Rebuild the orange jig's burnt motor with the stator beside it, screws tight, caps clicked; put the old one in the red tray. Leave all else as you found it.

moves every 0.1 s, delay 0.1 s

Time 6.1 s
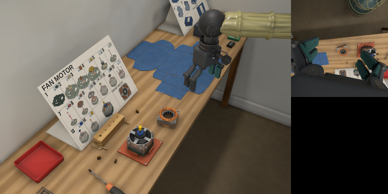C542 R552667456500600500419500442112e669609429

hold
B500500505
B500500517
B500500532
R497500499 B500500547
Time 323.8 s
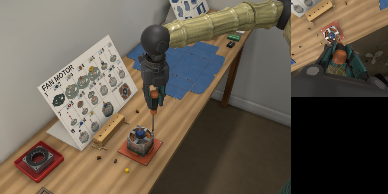C542 R508668434500600501590499543027e620610476

R500500499500449499500e499502500
R500499499500450499500
R500499499500464500500
R500499499500484500500
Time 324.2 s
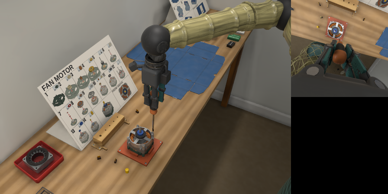C542 R508668434500600501537499593027e620610476

hold
hold
R499502500
R500504500499500501500
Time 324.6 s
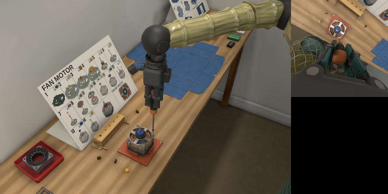C542 R508668433500600501531499595027e620610476

R500506500
R500506500500503500500
R499504499500521500500e498503500
R499502499500540500500e498503500
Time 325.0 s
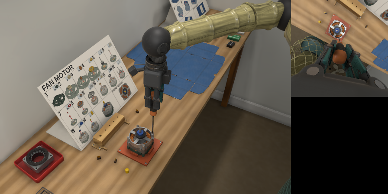C542 R508670434500600500536500593027e620611476

R500503500500549500500
R500503500500550500500e499501500
R500503500500550500500
R500503500500551500500
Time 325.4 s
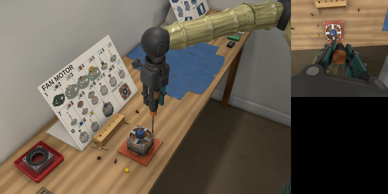C542 R507670434500600500588500547027e620611476

R500503500500551500500e500501500
R500503499500550500500
R500503500500551500500
R500503500500551500500e500501500
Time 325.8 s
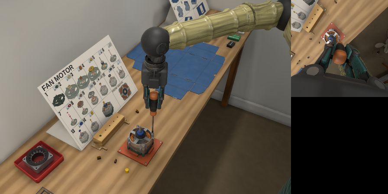C542 R507670434500600500596500473027e620610476

R500503500500551500500
R500503500500551500500
R500503500500551500500e501500500
R500503500500551500500
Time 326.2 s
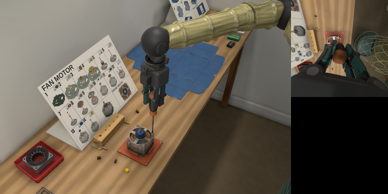C542 R507670434500600499551499414027e620610476

R500503500500550500500e500503500
R500503500500551500500
R500503500500551500500
R500503500500550500500e501500500
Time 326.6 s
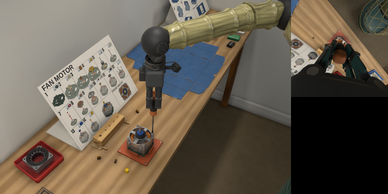C542 R507670434500600499478499403027e620609476

R500503499500551500500
R500503499500551500500e500502500
R500503500500551500500
R501503500500551500500
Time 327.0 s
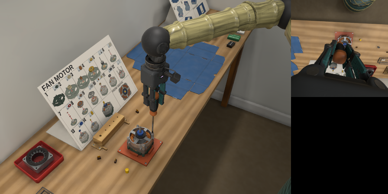C542 R507670434500600499417500444027e620609476

R501503500500551500500e502501500
R500503499500551500500
R500503499500551500500
R500499499500535500500
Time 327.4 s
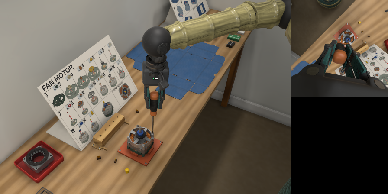C542 R508670434499600500401500517027e621608476

R500493500500515500500e501500500
R500491500500492500500e500501500
R500495499500472500500e500501500
R500499499500459500500e500501500
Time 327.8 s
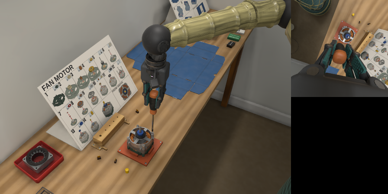C542 R508668434499600500403499526027e621609476

R500499499500452500500
R500499500500449500500
R499499500501449500500e497502500
R499500499501448500500
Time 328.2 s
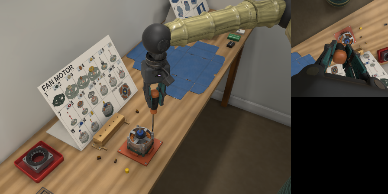C542 R508668434500600499410499456027e621609476

R500500499500448500500
R500499499500448500500e499501500
R500499499501449500500
R499500499501448500500e497502500
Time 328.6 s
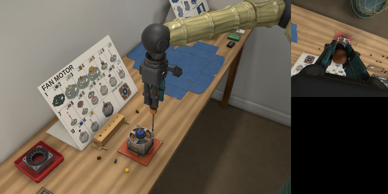C542 R508668434500600499467499405027e620609476

R499500499500448500500
R500500499500448500500e499502500
R500499499500449500500
R500500499500449500500e498503500
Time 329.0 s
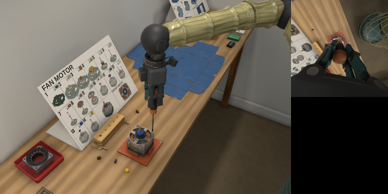C542 R507668434500600499544499410027e620609476

R500500499501448500500
R500500499501449500500
R500499499500449500500e499503500
R500499499500449500500
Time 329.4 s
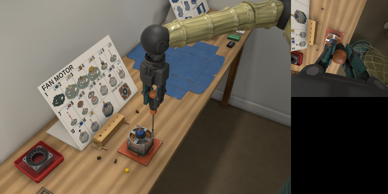C542 R507668434501600500594499466027e620610476

R500499500500448500500
R500499500500448500500e500502500
R500499499500448500500
R500500499500449500500
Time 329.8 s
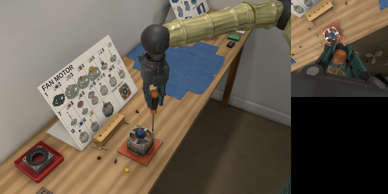C542 R507668434501600500590499543027e620611476

R500500499500449501500e502503500
R500500499500449500500
R501500499500464500500
R500499499500485500500
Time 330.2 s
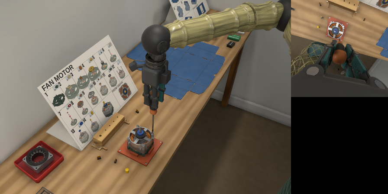C542 R508669434500600500537500593027e620611476

hold
hold
R500501500501500500500
R500504499
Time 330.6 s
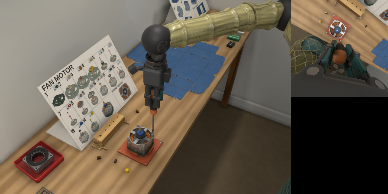C542 R508669434500600500531500595027e620611476

R500505499
R499505499500503500500
R500504500500521500500e499504500
R500502500500540500500e499503500
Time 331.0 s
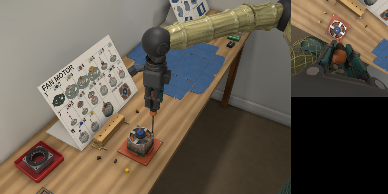C542 R507670434500600500536500593027e620612476

R500502500500548500500
R500502500500550500500
R500502499501551500500e499499500
R500502499501551500500
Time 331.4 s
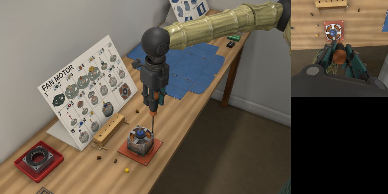C542 R507670434500600500588500547027e620611476

R500502500500551500500e499502500
R500502501500551500500
R500502500500551500500
R500502500500551500500e500502500
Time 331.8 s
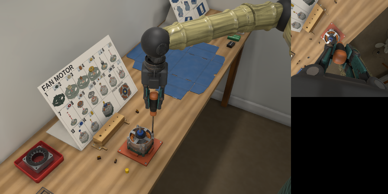C542 R507670434500600500596500472027e620611476

R500502500501550500500
R500502500500550500500
R500502500500551500500e500500500
R500502500500551500500
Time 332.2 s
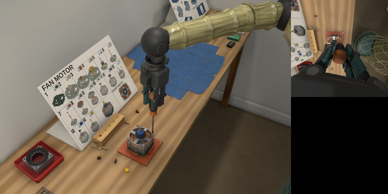C542 R507670434500600500551499414027e620611476

R500502500500550500500
R500502500500551500500e501501500
R500502500501551500500
R500502500500551500500
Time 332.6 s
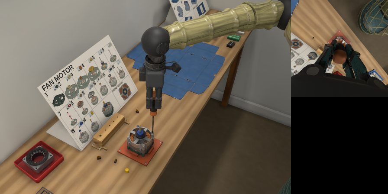C542 R507670434500600499478499402027e620611476

R500502500500551500500e500502500
R500502499501550500500
R500502500500551500500
R500502500500551500500e501500500
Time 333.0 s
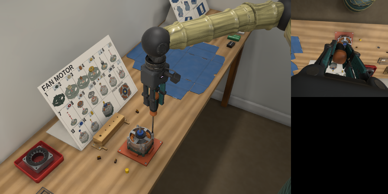C542 R508671434500600500417500444027e620610476

R500502499500550500500
R500502499501551500500
R500502500500550500500e500500500
R500498500500536500500
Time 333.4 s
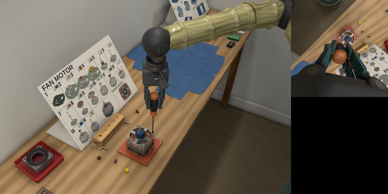C542 R508671434500600500401500516027e620610476

R501492500
R500491500501492500500
R500495499501472500500
R499498499500459500500e499503500
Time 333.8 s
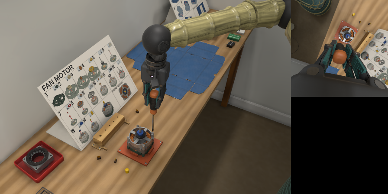C542 R508668434500600500403499526027e621608476

R499499499500452499500
R500500500500449499500
R500500500500449500500e500502500
R500499499500449500500
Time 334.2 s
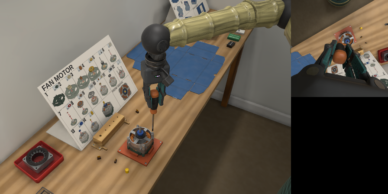C542 R508668434500600500410500456027e620609476

R500500499500448500500e499503500
R500500499500448500500
R500500499501448500500
R499498499501449500500e497501500
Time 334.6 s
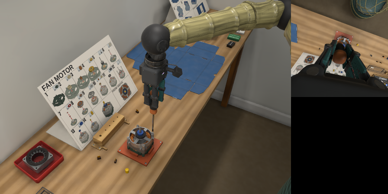C542 R508668434500600499468500405027e620610476

R500499499500448499500
R500500499500448499500e498502500
R499500499500449500500
R500500499500449500500e499501500
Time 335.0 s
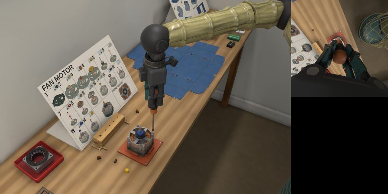C542 R507668434501600500544499410027e620610476

R500499499500448500500
R500499499500448500500e500502500
R500500499500449500500
R500500499500448500500e500502500
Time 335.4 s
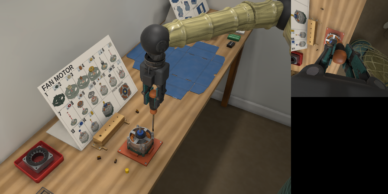C542 R507668434501600500594499467027e620611476

R500499499500448500500
R500499499500449500500e500501500
R500500499500449500500
R500500500500448500500e500503500
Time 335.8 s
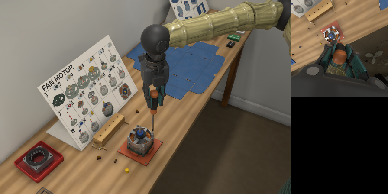C542 R507668434501600500591499542027e620611476

R500499500500448500500
R500499499500449500500
R500499499501464500500e500501500
R500499499500484500500
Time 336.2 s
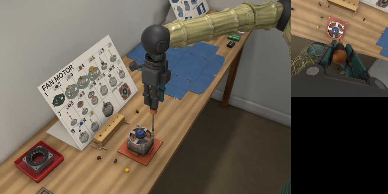C542 R508668434500600500537499593027e620612476

R500500499500497500500
hold
hold
R500501499
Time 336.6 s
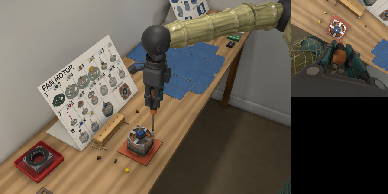C542 R508669434500600501531499595027e620612476

R500503499
R500505500
R500506500
R500505499500515500500
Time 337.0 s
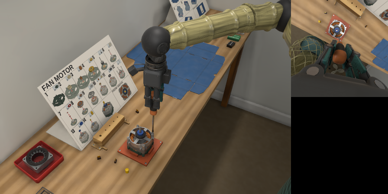C542 R507670434500600501531499595027e620612476

R500503500500535500500e499502500
R499502500500547500500
R499502500500550500500
R500502500500551500500e500500500
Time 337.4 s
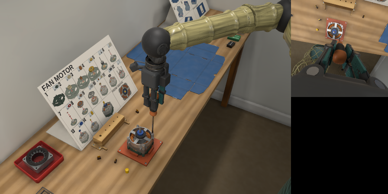C542 R507671434500600500575500566027e620612476

R500502500500550500500
R500502500500551500500e499503500
R500502500500551500500
R500502500500551500500
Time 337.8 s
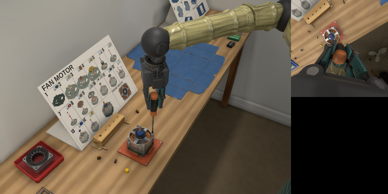C542 R507671434500600500600500497027e620612476

R500502499500551500500e500500500
R500502499500550500500
R500502500500550500500
R500502500500550500500e500502500
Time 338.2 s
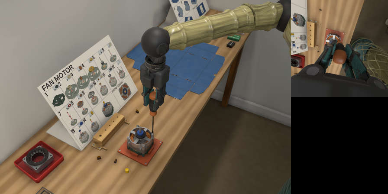C542 R507671434500600500571500429027e620611476

R500502500500551500500
R500502500500551500500
R500502500500551500500e501500500
R500502500500551500500
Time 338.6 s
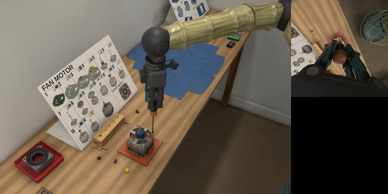C542 R508671434500600499503499400027e620611476

R500502500500551500500
R500503499500550500500e500501500
R500503499500550500500
R500503500500551500500
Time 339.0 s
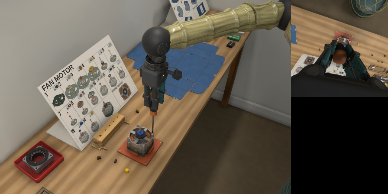C542 R508671434500600499433499426027e621611476

R500503500500551500500e500501500
R500503499500551500500
R500503499500551500500
R500503499500550500500e499501500
